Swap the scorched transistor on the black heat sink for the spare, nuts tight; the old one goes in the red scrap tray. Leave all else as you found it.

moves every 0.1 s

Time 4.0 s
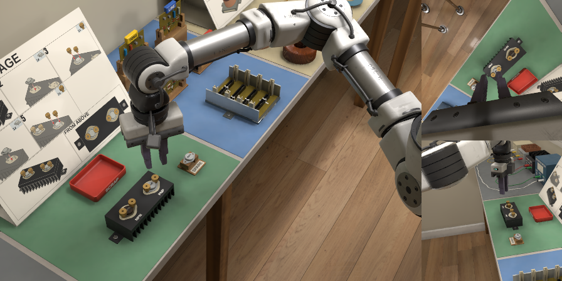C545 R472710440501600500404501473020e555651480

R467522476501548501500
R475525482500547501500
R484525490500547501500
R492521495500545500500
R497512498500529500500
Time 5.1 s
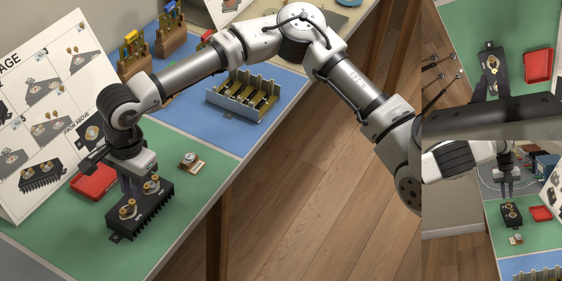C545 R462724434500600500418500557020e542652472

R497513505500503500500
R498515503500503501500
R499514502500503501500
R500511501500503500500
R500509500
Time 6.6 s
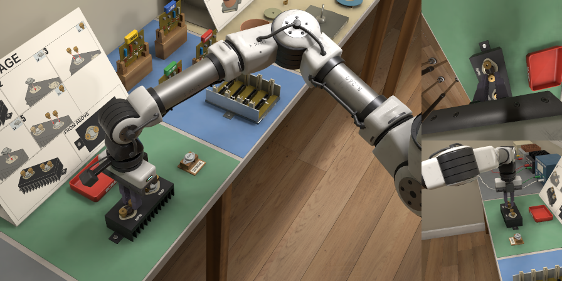C545 R461733435500600500417500556015e541657472

R500500500500455500500
R500500500500444500500
R500500500500442500500
R500500500500442500500
R500500500500442500500
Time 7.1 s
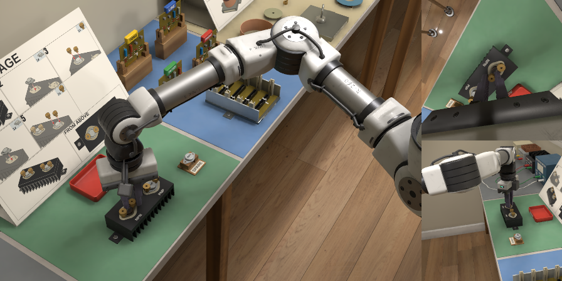C545 R461733435500600500408500460015e541661474

R500500500500442500500
R500500500500443500500
R501500500500442500500
R501500500500442500500
R501500500500442500500
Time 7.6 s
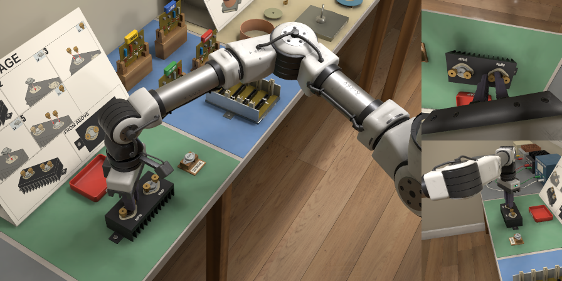C545 R461733435500600500490500401015e541665475

R501500500500442500500
R501500501500442500500
R501500501500442500500
R501500501500442500500
R501500501500442500500
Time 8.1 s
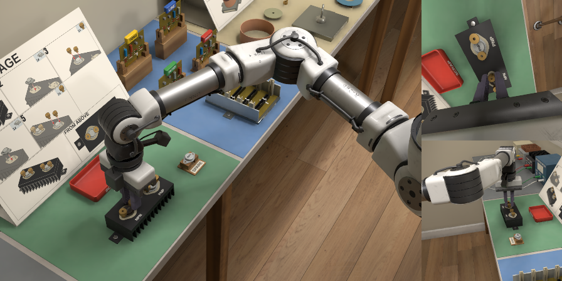C545 R461733435499600500582500443015e541668476

R500500501500442500500
R500500501501443500500
R500500501501443500500
R501500501500442500500
R500500501500442500500
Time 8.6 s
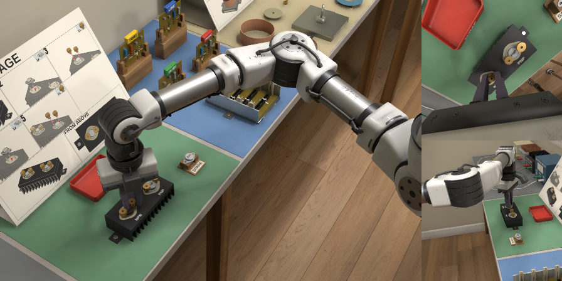C545 R461733435499600500590501543015e541671476

R500500501500442500500
R500500501500442500500
R500500501500442500500
R500500501500442500500
R500500501500446500500
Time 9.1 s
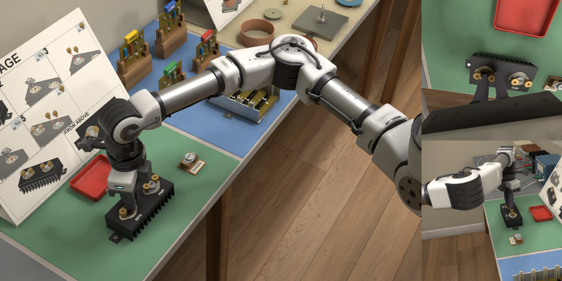C545 R461733435500600500508500600015e541673476

R500500501500466500500
R500500501501487500500
hold
hold
R500500501500500500510
R500500501500500500505
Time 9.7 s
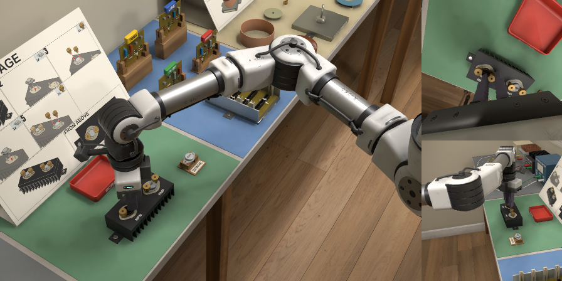C545 R461733435500600500486500599015e541673476

hold
hold
R500499499500502500500
R500495499500509500500e500501500
R500492500500520500500
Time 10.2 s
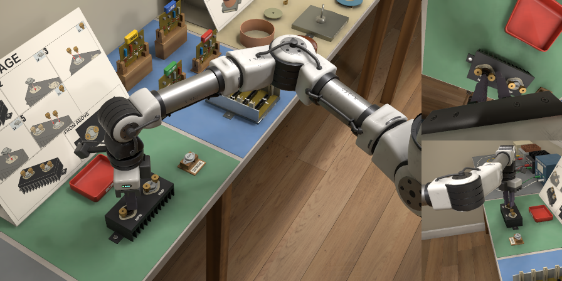C545 R461732435499600500496500600020e541673476

R500494500500537500500
R500498500500552500500
R500500500500559500500
R500500500500561500500
R500500500500561500500
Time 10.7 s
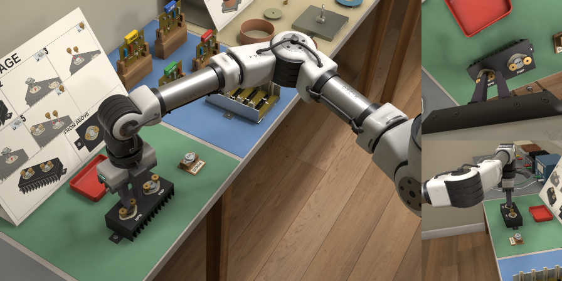C545 R461731435500600500580500560020e541671476

R500500500500561500500
R500500500500561500500
R500500500500561500500
R500500500500561500500
R500500500500561500500
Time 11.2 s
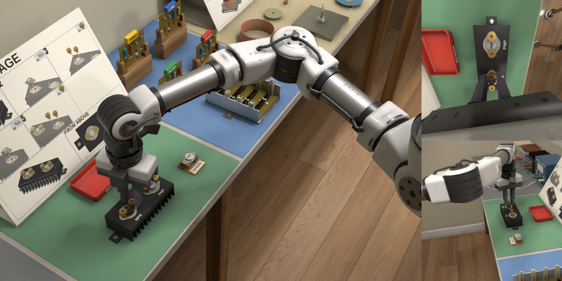C545 R461731435500600500589500455020e541668475

R500500500500561500500
R500500500500561500500
R500500500500561500500
R500500500500561501500e500495499
R500500499501561500500
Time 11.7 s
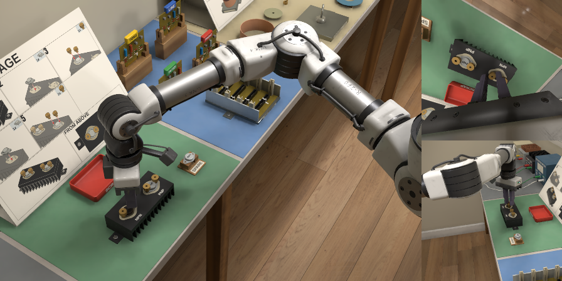C545 R461731435499600500499500400020e541664475

R500500500500561500500
R500499500500560500500
R500500500500561500500
R500500500500561500500
R500500500500561500500
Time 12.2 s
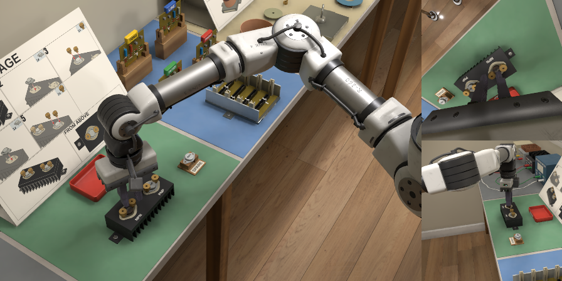C545 R461731435500600500410500457020e541660474

R500502500500561500500
R500503500500561500500
R500505500500561500500e499493497
R500505500500557500500e498495497
R500504500500536500500e499497498
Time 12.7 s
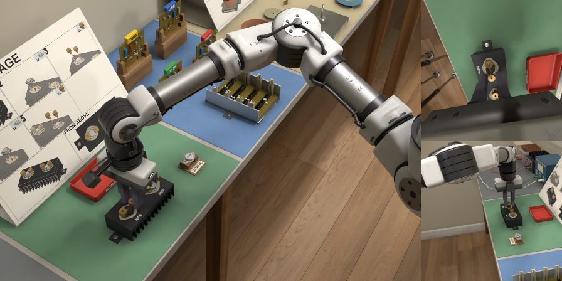C545 R461733435500600500418500557020e541655472

R500501500500514500480e499499499
hold
hold
hold
hold
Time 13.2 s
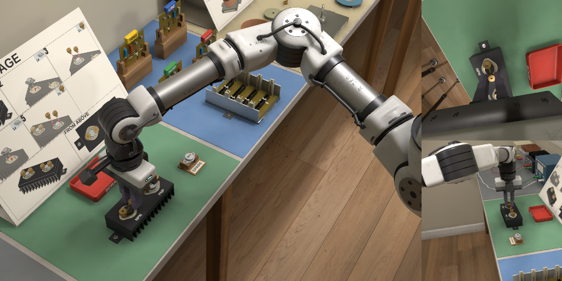C545 R461733435500600500421500561015e541655472

hold
R500500500500496500500
R500500500500476500500
R500500500500455500500
R500500500500444500500
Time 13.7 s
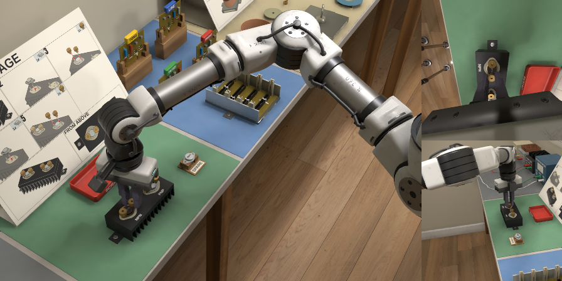C545 R461733435500600500402500522015e541657472

R500500500500442500500
R500500500500442500500
R500500500500443500500
R500500500500442500500
R501500500500442500500
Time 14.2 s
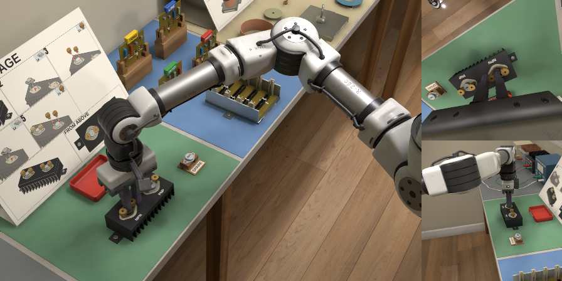C545 R461733435500600500433500426015e541662474

R501500500500442500500
R501500500500442500500
R501500500500442500500
R501500500500442499500
R501500501500442499500
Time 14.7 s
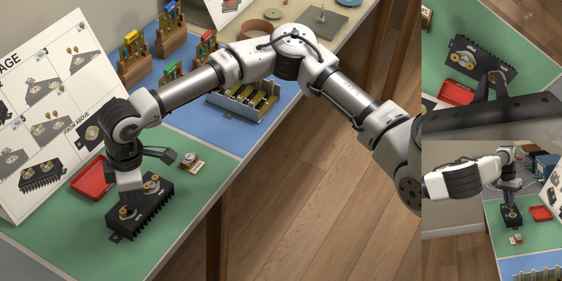C545 R461733435500600500532500405015e541666475

R501500501500442500500
R501500501500442500500
R501500501500442500500
R501500501500443500500
R501500501500443500500
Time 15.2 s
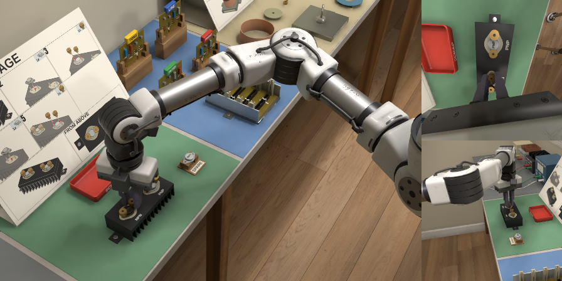C545 R461733435499600500598501481015e541669476

R501500501501442500500
R500500501501442500500
R500500501500442500500
R500500501500442499500
R500500501500442499500
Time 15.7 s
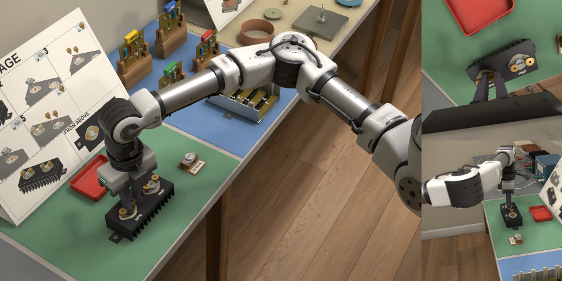C545 R461733435500600500565500576015e541671476

R500500501500442500500
R500500501500442500500
R500500501500446500500
R500500501500466500500
R500500501500487500500
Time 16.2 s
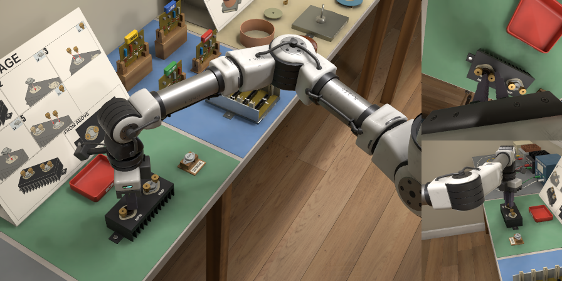C545 R461733435500600500487500599015e541673476

hold
hold
R500500500500501500510
R500500500500501500505
hold
hold
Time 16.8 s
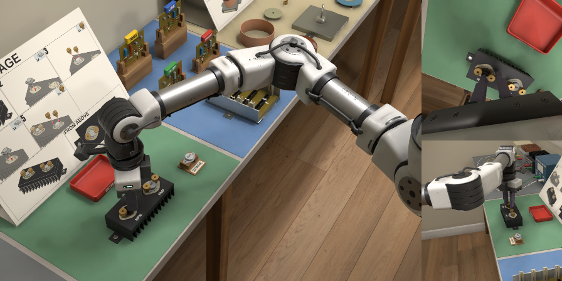C545 R461733435500600500487500599020e541673476

R500500500
hold
R500500500500501500500
R500496500500508500500
R500493500500519500500
R500494500500537500500
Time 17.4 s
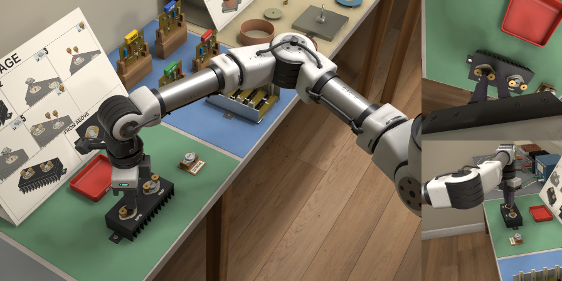C545 R461731435500600500507500600020e541672476

R500498500500552500500
R500500500501559500500
R500500500501561500500
R500500500500561500500e500499500
R500500500500561500500
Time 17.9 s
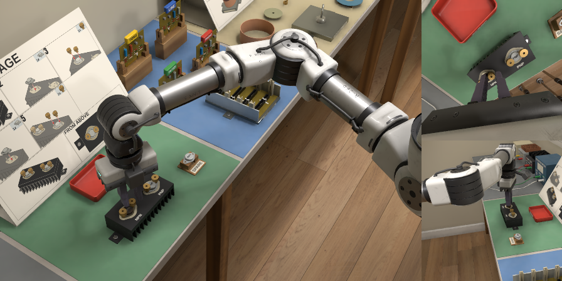C545 R461731435500600500591500541020e541669476

R500500500500561500500
R500500500500561501500
R500500500500561501500
R500500500500561500500
R500500500500561500500
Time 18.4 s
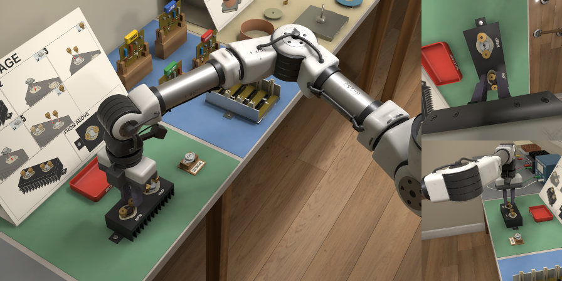C545 R461731435500600500577500436020e541667475

R500500500500561500500
R500500500500561500500
R500500500500561500500
R500500500500561500500
R500500500500561500500
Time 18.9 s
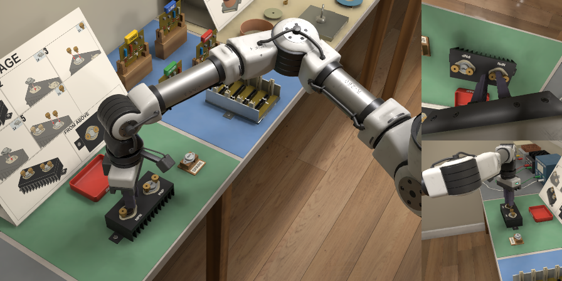C545 R461731435500600500477500403020e541663474

R500500500500561500500
R500500500501561500500
R499499499501561500500
R500500499500561500500
R500502500500561501500
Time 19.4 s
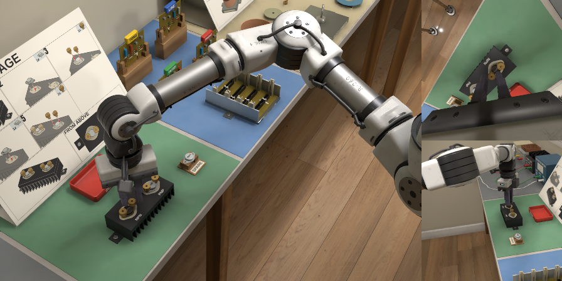C545 R461731435500600500402500478020e541657473

R500503501500561500500
R500504500500561500500
R500505500500557500500e499495497
R500504500500536500500
R500501500500513500480
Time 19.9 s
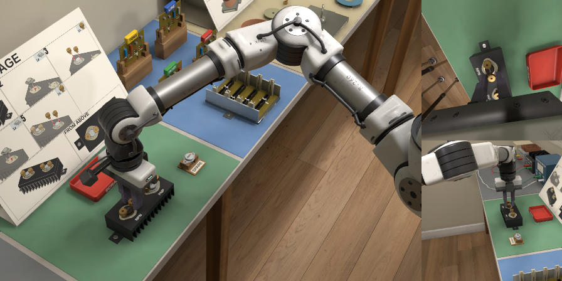C545 R461733435500600500421500561020e541654471

R500499500500502500500
hold
hold
hold
hold
R500500500500496500500
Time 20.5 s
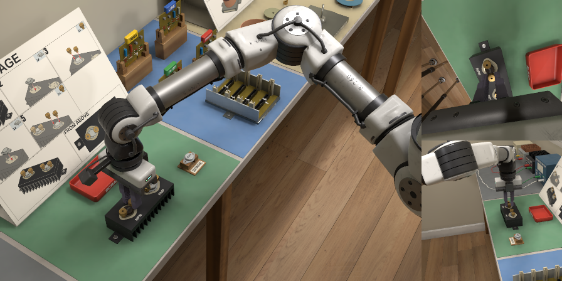C545 R461733435500600500421500561015e541653471

R500500500500476500500
R500500500500455500500
R500500500500445500500
R500500500500443500500
R500500500500442500500
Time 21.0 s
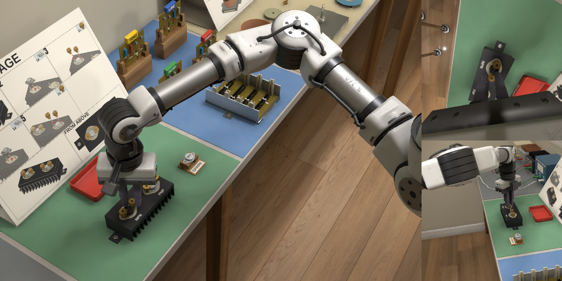C545 R461733435500600500400500491015e541657473

R500500500500442500500
R500500500500442500500
R500500500500442500500
R501500500500442500500
R501500500500442499500
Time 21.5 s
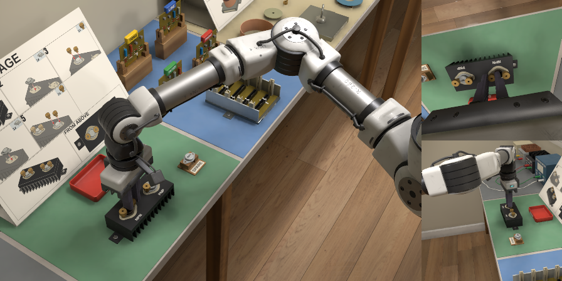C545 R461733435499600500459500409015e541662474

R501500500500442499500
R501500500500442500500
R501500501500442500500
R501500501500442500500
R501500501500442500500
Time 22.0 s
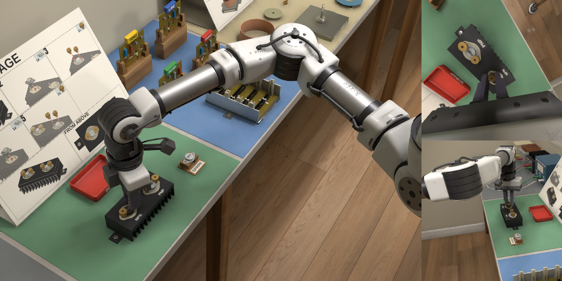C545 R461733435499600500560500420015e541666475

R501500501500442500500
R501500501500443500500
R501501501501443500500
R500501501501442500500
R500500501500442499500
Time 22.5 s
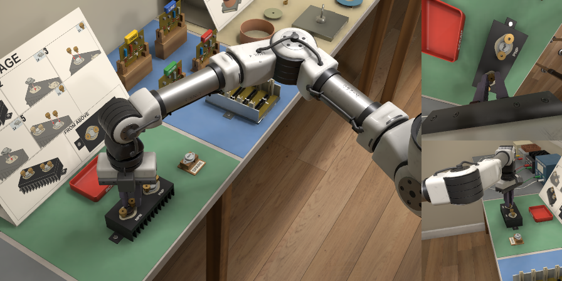C545 R461733435499600500599501512015e541669476

R500501501500442499500
R500501501500442500500
R500501501500442500500
R500501501500442500500
R500501501500442500500
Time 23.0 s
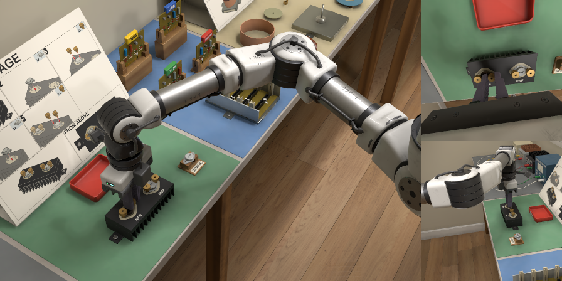C545 R461733435500600500538500593015e541672476

R500501501500446500500
R500501501500466500500
R500501501500487500500
hold
hold
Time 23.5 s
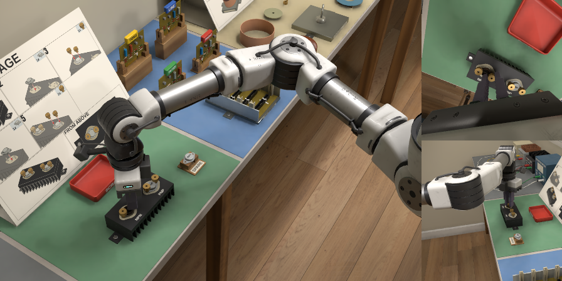C545 R461733435500600500486500599015e541672476

R500501500500501500510
R500501501500501500505
hold
hold
R500500499
hold
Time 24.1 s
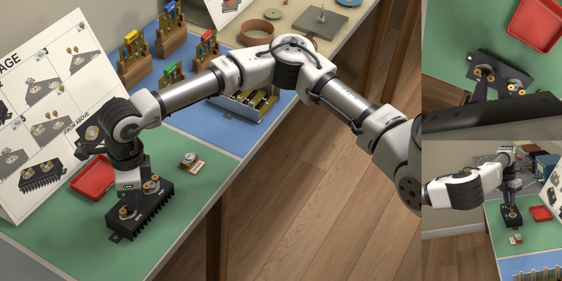C545 R461733435500600500487500599020e541673476

R500499499500501500500
R500496500500509500500
R500493500500519500500
R500494500500537500500
R500498500500552500500
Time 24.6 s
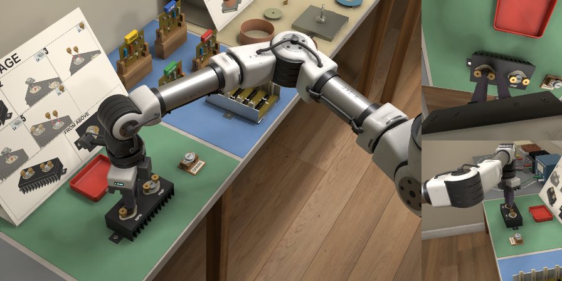C545 R461731435500600500526500596020e541671476

R500500500500559500500
R500500500500561500500
R500500500500561500500
R500500500500561500500
R500500500500561500500e499497499
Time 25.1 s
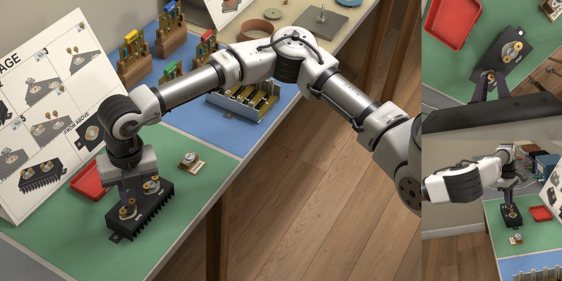C545 R461731435500600500598500520020e541668476

R500500500500561500500
R500500500500561500500
R500500500501561500500
R500500500500561500500
R500500500500561501500
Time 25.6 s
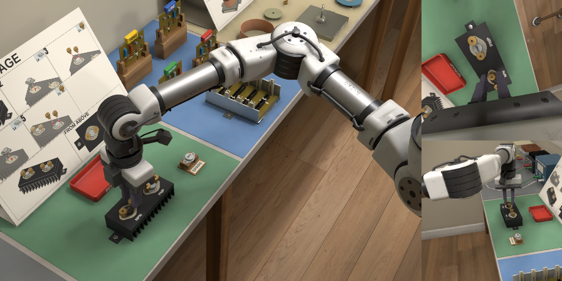C545 R461731435500600500561500421020e541665475

R500500500500561500500
R500500500500561500500
R499500500500561500500
R500500500500561500500
R500500500500561500500
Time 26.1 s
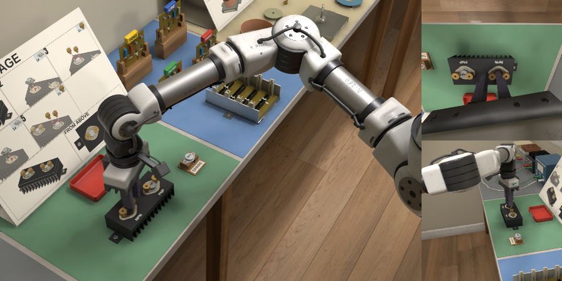C545 R461731435500600500456500410020e541660474

R500499500500560500500
R500500500500560500500
R500500500500561500500
R500501499500561500500
R500503500500561500500e499492496
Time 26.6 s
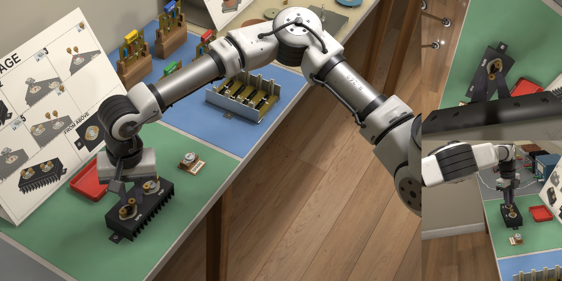C545 R461731435499600500400499500020e541655472

R500505500500561500500
R500505500500557500500
R500502500500536500500
R500501500500514500480
hold
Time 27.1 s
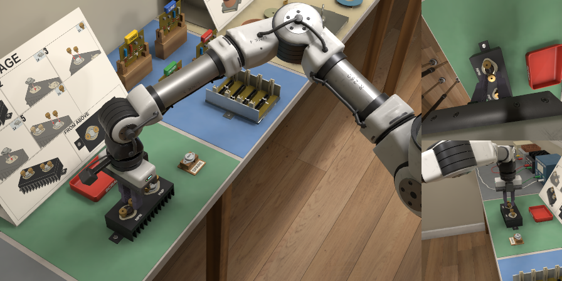C545 R461733435500600500421500561020e541651470

R500500500
hold
hold
hold
R500500500500496500500
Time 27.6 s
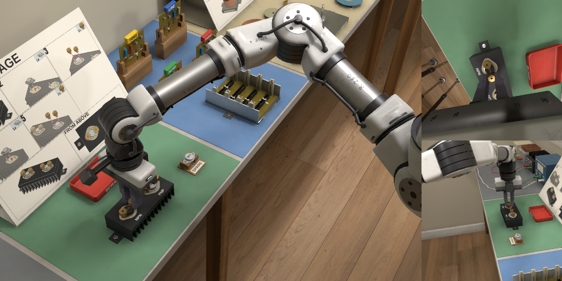C545 R461733435500600500420500561015e541651470

R500500500500476500500
R500500500500455500500
R500500500500445500500
R500500500500443500500
R500500500500442500500
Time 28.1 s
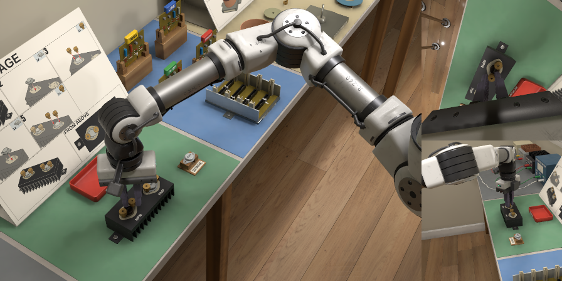C545 R461733435500600500402500480015e541656472

R500500500500442500500
R500500500500442500500
R501500500500442500500
R501500500500442500500
R501500500500442500500
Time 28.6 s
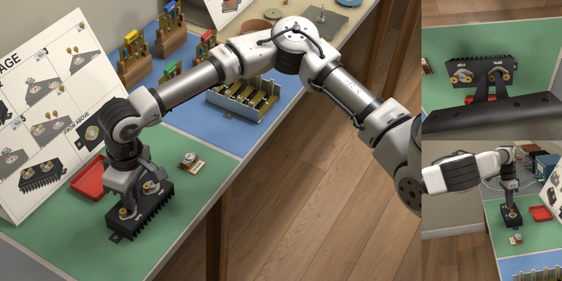C545 R461733435499600500469500405015e541661474

R501500500500442500500
R501500500500442499500
R501500500500442500500
R501500501500442500500
R501500501500443500500
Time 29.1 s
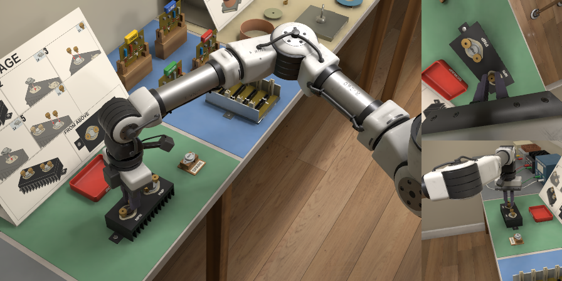C545 R461733435499600499568500427015e541665475

R501500501501443500500
R501500501501442500500
R501500501501442499500
R501500501500442499500
R500500501500442500500
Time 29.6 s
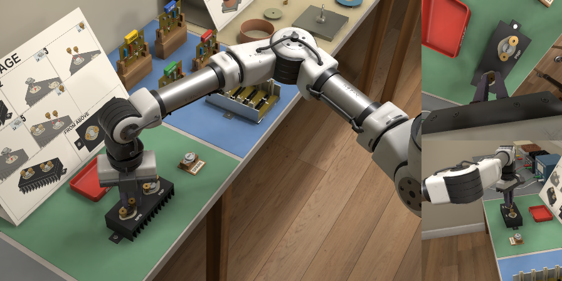C545 R461733435499600500597501523015e541668476

R500500501500442500500
R500500501500442500500
R500500501500442500500
R500500501500442500500
R500500501500442500500
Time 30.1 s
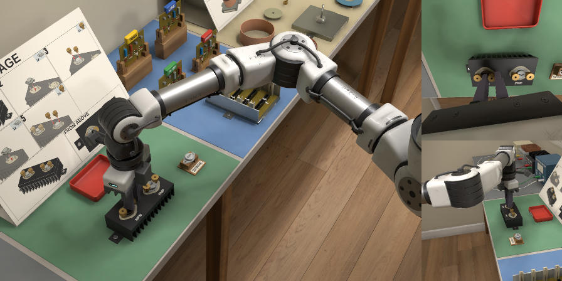C545 R461733435500600500528501596015e541671476

R500500501501446500500
R500500501501466500500
R500500501500487500500
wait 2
R500500500500501500510
R500500500500501500505
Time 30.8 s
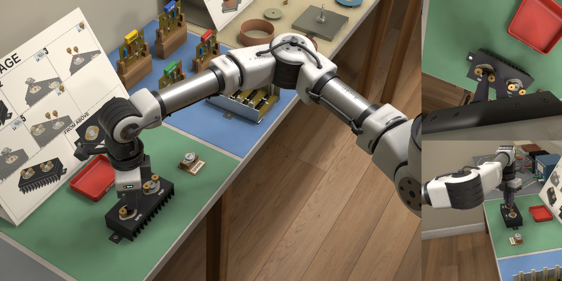C545 R461733435500600500487500599015e541672476

hold
hold
hold
R500500500
R500499500500501500500
R500496500500509500500
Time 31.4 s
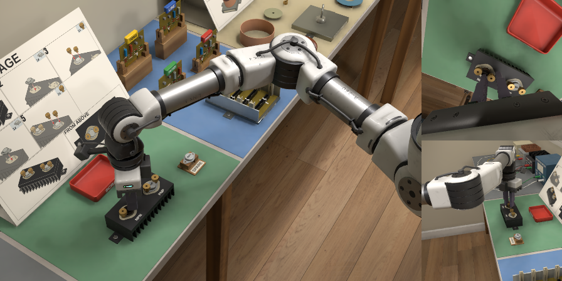C545 R461733435500600500488500599020e541672476

R500494500500519500500
R500495500500535500500
R500498500500549500500
R500500500500556500500
R500500500500557500500
